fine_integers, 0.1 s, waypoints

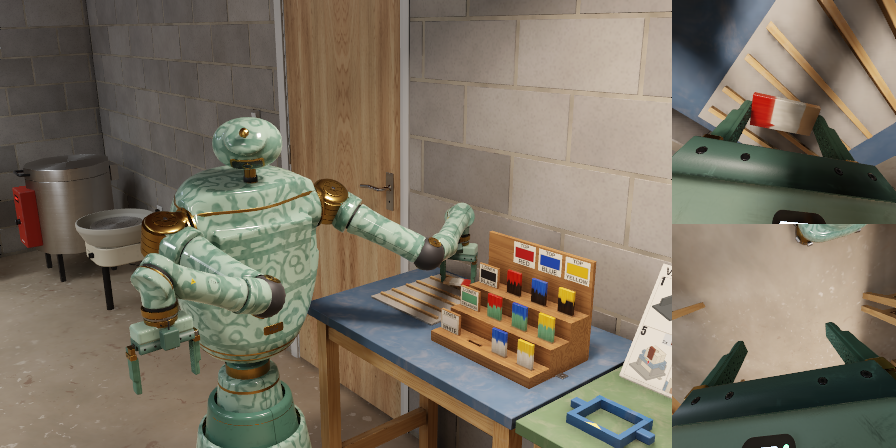R 407 -399 995, 0 0 -100, 0 100 0, 110. L 154 692 845, 0 0 -100, -87 -49 0, 84. Base. Camera 1594 -861 1663, -77 57 -29, 60 80 -3
40693,-39886,99510,3,31413,-9,11000,15445,69193,84488,27086,-15871,92,8401,0,0,0

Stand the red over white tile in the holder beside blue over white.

40709,-39951,99476,1,31419,-1,11000,15528,68038,84563,29141,-11474,104,7468,-6,4,-9
